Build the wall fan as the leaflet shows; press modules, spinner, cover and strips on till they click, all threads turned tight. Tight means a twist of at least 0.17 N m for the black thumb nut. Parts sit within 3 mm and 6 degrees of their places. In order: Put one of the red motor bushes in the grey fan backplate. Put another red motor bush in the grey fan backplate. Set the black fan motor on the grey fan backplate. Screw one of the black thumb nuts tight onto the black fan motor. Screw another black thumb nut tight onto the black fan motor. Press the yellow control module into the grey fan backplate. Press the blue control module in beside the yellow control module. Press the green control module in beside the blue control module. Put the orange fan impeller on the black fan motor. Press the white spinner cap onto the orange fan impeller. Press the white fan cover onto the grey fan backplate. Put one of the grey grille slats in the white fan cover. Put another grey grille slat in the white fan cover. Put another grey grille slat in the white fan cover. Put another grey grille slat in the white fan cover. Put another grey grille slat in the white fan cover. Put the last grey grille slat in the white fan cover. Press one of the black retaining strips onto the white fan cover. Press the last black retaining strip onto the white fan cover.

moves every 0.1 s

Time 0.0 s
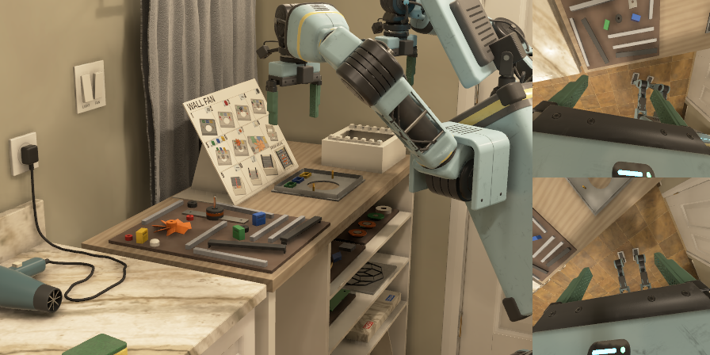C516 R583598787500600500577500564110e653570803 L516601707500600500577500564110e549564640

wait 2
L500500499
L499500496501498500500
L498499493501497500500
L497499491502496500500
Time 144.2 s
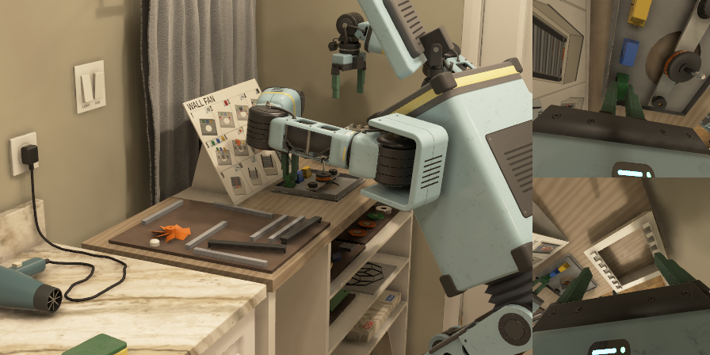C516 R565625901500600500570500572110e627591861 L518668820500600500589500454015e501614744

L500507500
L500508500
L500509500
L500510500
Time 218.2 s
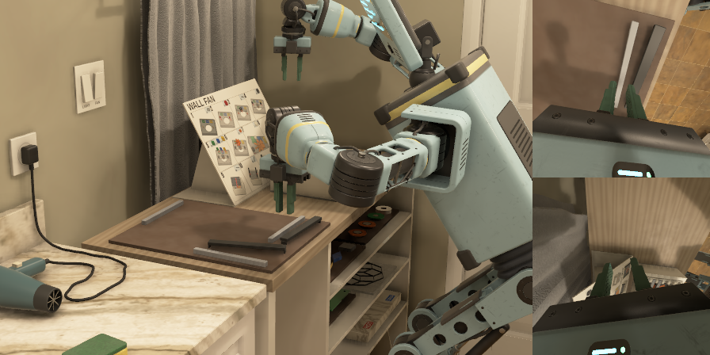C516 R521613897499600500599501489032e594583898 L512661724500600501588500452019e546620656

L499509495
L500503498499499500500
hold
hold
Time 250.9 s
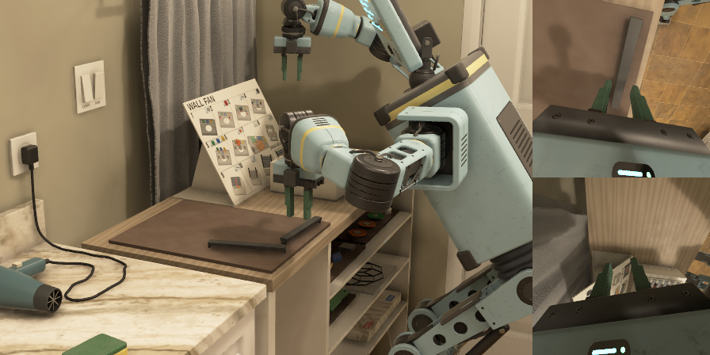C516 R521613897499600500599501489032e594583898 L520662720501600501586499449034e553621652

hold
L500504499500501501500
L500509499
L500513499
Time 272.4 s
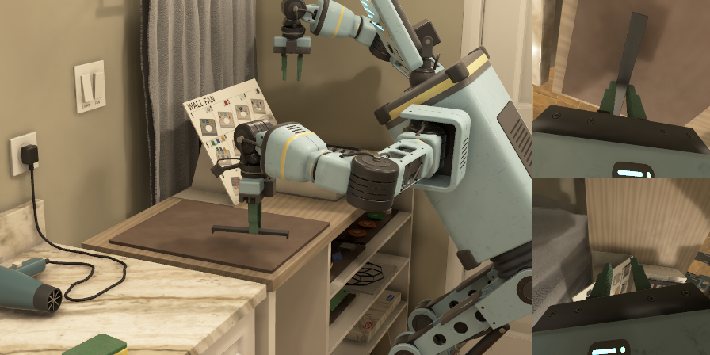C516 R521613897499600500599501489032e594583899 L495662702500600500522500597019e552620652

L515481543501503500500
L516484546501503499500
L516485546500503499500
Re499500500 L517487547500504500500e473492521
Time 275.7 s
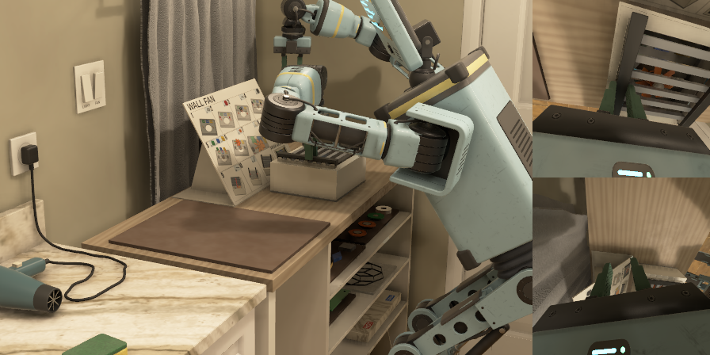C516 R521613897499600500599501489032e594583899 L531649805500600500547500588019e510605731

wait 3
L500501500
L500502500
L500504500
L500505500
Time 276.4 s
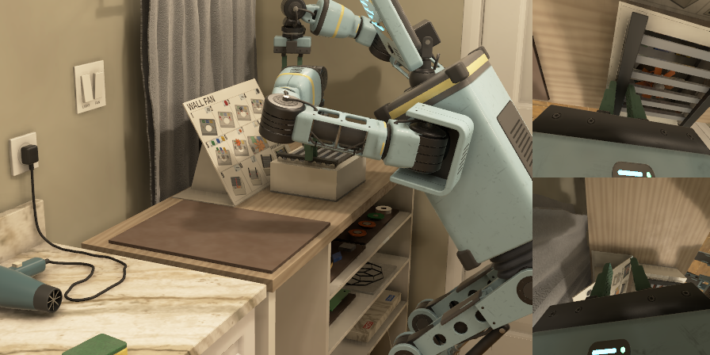C516 R521613897499600500599501489032e594583899 L531649805500600500547500588019e510606731

L500507500
L500509500
L500510499
L500509500
hold
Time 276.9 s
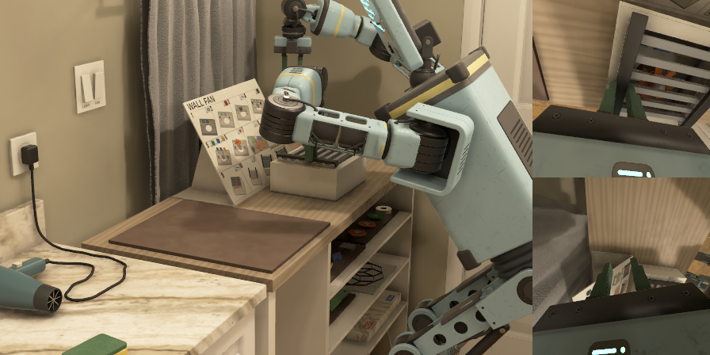C516 R521613897499600500599501489032e594583899 L531650805499600500547500588019e510606731

hold
L500505500
L500502500500500499510
L500501500500500499509
hold
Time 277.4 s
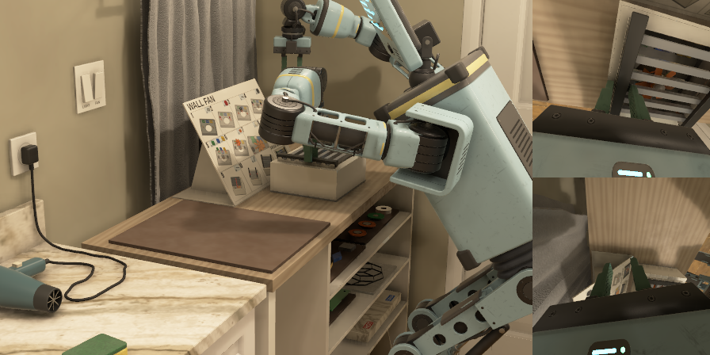C516 R521613897499600500599501489032e594583899 L531650805500600500547500588028e510606731

hold
L500500500
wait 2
L500492500
L500484500499500501500
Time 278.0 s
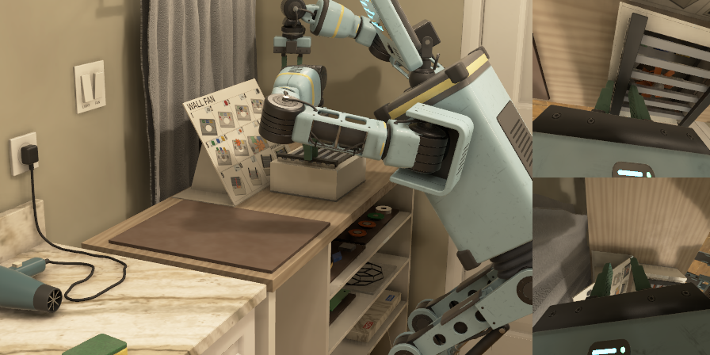C516 R521613897499600500599501489032e594583899 L531648805500600500547500588028e510606731

L500475498
L499470495500500500517
L498466489
L498465483e506476483
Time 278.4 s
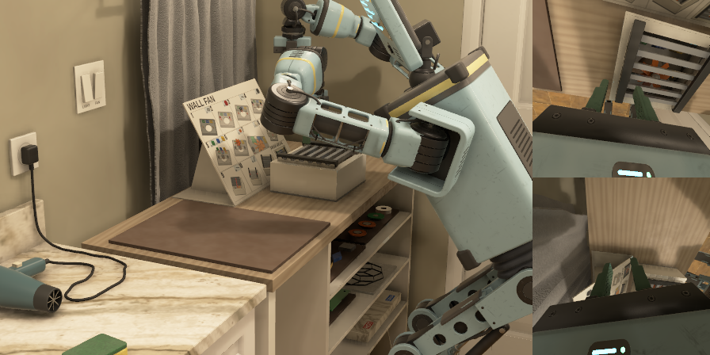C516 R521613897499600500599501489032e594583899 L531634801500600500547500588045e511600730

L497470480e508473479
L497477480e507480479
L498486483
L498491487
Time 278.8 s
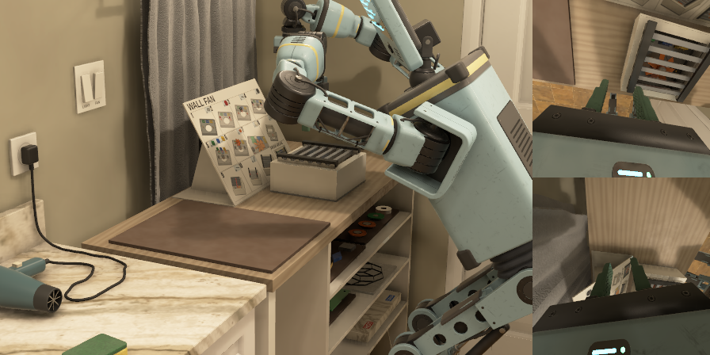C516 R521613897499600500599501489032e594583899 L530626793500600500547500588045e514591721

L499496493
hold
hold
L500501500
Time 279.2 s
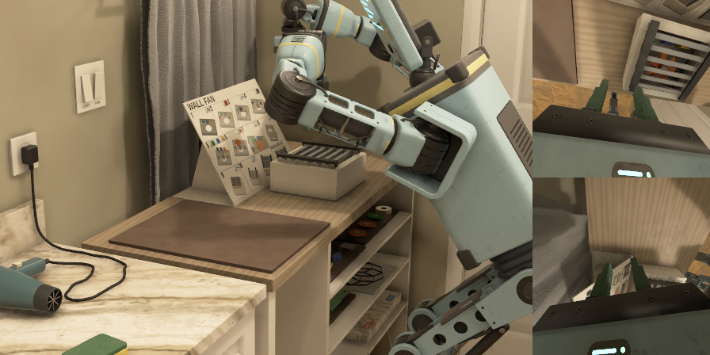C516 R521613897499600500599501489032e594583899 L530625792500600500547500588045e514591720

hold
hold
hold
hold
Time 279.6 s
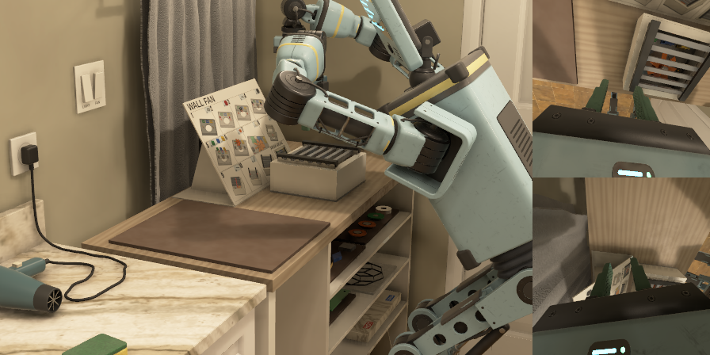C516 R521613897499600500599501489032e594583899 L530625792500600500547500588045e514591719

done
